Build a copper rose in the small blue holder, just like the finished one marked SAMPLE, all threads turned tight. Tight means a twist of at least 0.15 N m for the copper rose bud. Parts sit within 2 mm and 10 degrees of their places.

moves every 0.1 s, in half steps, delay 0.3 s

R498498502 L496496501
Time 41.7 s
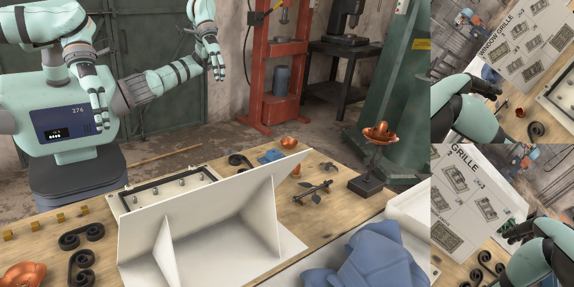C528 R441562397500600500546500411081t513490603i518589604m503590605e358521397 L500560478500600500455500589081t513510603i518411604m503410605e489566553

hold
R496496501 L498500498500500502500
L499504494499500506500
L500506490498500512500e512510488
L501510486497502516500e517516485
R498498500 L502514480496502520500e518516483
L501518476495502524500e518518479
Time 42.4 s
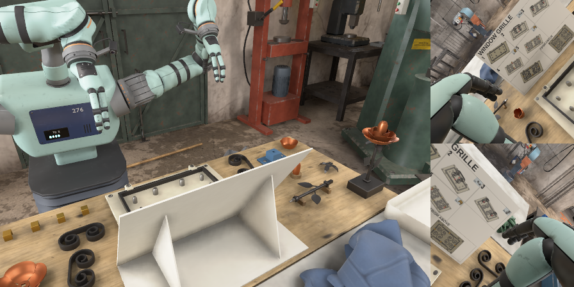C528 R441562397500600500546500411081t513490603i518589604m503590605e358521397 L500560477498600499455499589081t513510603i518411604m503410605e490566553

L500520469497502526500e521520476
L501522464499502528500e524518470
L498522459498500532500e525518468
L496524456500500533500e525518464
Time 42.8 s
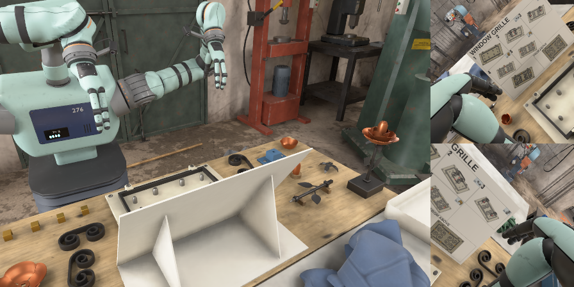C528 R441562397500600500546500411081t513490603i518589604m503590605e358521397 L501564473482598497457495590081t513510603i518411604m503410605e493570549

L497524453502500533500e526514458
L496522448503500535500e525510458
L496520446506498534500e526508452
L500516449505500527500e523510456
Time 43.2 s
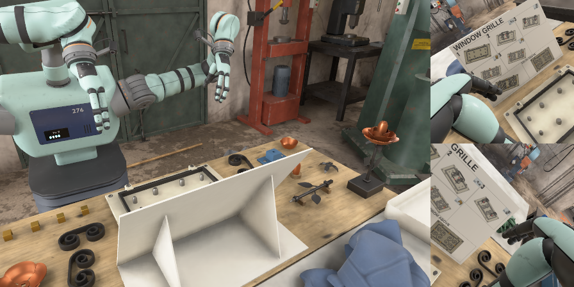C528 R441562397500600500546500411081t513490603i518589604m503590605e358521397 L500570463459591497460485590081t513510603i518411604m503410605e499573542

L505508456499508514500e521508455
L510496469492518500500e519512457
L514484480484528487500e519518457
L517478487477536473500e519520453
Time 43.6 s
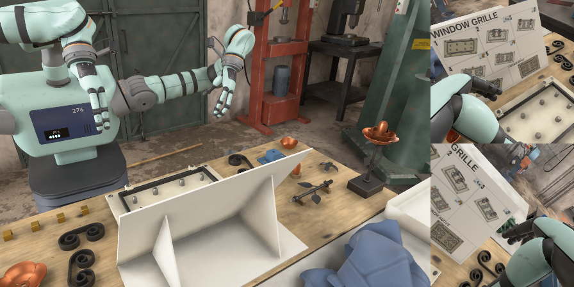C528 R441562396500600500546500411081t513490603i518589604m503590605e358521397 L500575451437578500466472590081t513510603i518411604m503410605e504575532

Re502500498 L515472487474542466500e516516448
L514470482474544466500e518514440
Re504502499 L511468474476544467500e514504438
L507474463477544471500e513500431
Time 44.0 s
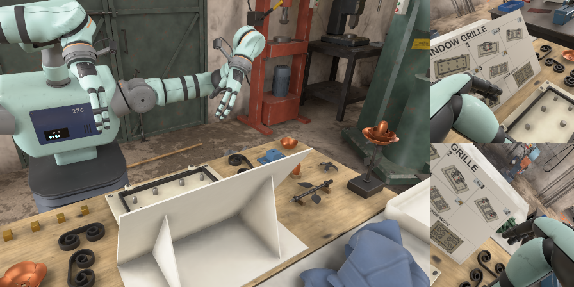C528 R441562397500600500546500411081t513490603i518589604m503590605e358521397 L504573446445583505484484597081t513510603i518411604m503410605e509578522

L498480449478544477500e510498429
L485498430481544484500e508504418
L472502413485544491500e503496411
L460508403489542494500e498492408
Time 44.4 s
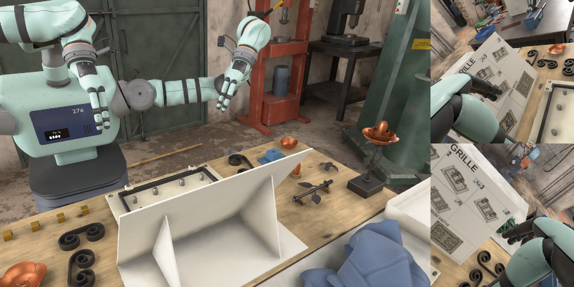C528 R441562396500600500546500411081t513490603i518589604m503590605e358521397 L508567439468595503517502599081t513510603i518411604m503410605e512579509

L452506403489540494500e491486409
L444500410491536492500e485480411
L440498421492532490500e482474423
L442496432492530488500e480468435
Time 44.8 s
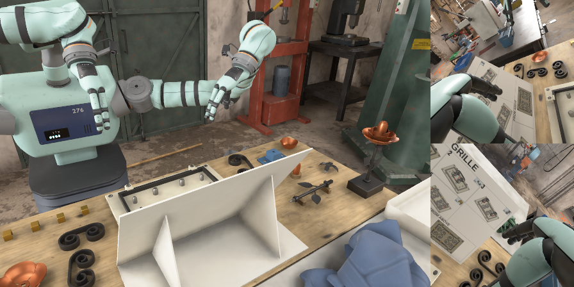C528 R441562397499600500546500411081t513490603i518589604m503590605e358521397 L504569421478597503550509586081t513510603i518411604m503410605e513577490

L449494439492526486500e477468440
L453490448494520487500e475472448
L459490459494516489500e479472461
L467492469494514489500e482478468
